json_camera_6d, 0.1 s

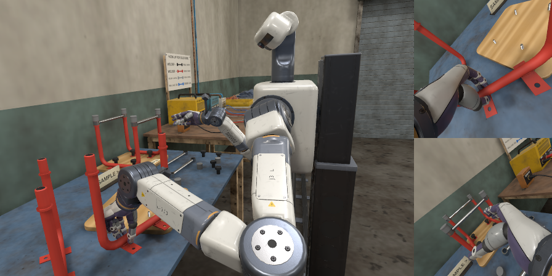R -160 -86 1246, -95 32 -7, -18 -34 92, 96, tips 15 -12 123, 21 106 124, 4 106 125, -13 107 122, -28 104 102. L -219 267 683, 6 97 25, 83 9 -55, 16, tips 15 -29 124, 24 -61 125, 6 -61 125, -10 -43 56, -22 -42 51. Base. Camera 1201, -4 -97 -25
{"right": {"position": [-0.160, -0.086, 1.246], "rotation": [-0.268, -0.885, -0.381, -0.181, -0.342, 0.922], "gripper": 0.096, "thumb": [0.015, -0.012, 0.123], "index": [0.021, 0.106, 0.124], "middle": [0.004, 0.106, 0.125], "ring": [-0.013, 0.107, 0.122], "little": [-0.028, 0.104, 0.102]}, "left": {"position": [-0.219, 0.267, 0.683], "rotation": [0.551, -0.242, 0.799, 0.833, 0.094, -0.546], "gripper": 0.016, "thumb": [0.015, -0.029, 0.124], "index": [0.024, -0.061, 0.125], "middle": [0.006, -0.061, 0.125], "ring": [-0.010, -0.043, 0.056], "little": [-0.022, -0.042, 0.051]}, "base": [0.000, 0.000, 0.000]}

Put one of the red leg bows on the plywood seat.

{"right": {"position": [-0.159, -0.086, 1.247], "rotation": [-0.268, -0.885, -0.381, -0.182, -0.342, 0.922], "gripper": 0.096, "thumb": [0.015, -0.012, 0.123], "index": [0.021, 0.106, 0.124], "middle": [0.004, 0.106, 0.125], "ring": [-0.013, 0.107, 0.122], "little": [-0.028, 0.104, 0.102]}, "left": {"position": [-0.221, 0.249, 0.730], "rotation": [0.635, -0.237, 0.736, 0.771, 0.123, -0.625], "gripper": 0.002, "thumb": [0.017, -0.052, 0.117], "index": [0.022, -0.050, 0.122], "middle": [0.006, -0.050, 0.121], "ring": [-0.010, -0.043, 0.056], "little": [-0.021, -0.041, 0.051]}, "base": [0.000, 0.000, 0.000]}
